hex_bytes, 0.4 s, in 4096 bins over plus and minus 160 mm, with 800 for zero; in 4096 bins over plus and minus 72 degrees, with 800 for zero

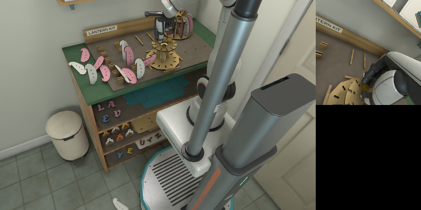R 55 690 1101, 0 100 0, -14 0 99, 18, tips 22 46 176, 34 85 178, 9 86 178, -14 57 94, -31 55 84. Base. Camera 1699, 5 75 65, 100 -7 0

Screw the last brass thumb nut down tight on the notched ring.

80A7FB8038068069CFFF780F8587E37F77CF7F87F47D07EB8068067CB80C8087CF800800800
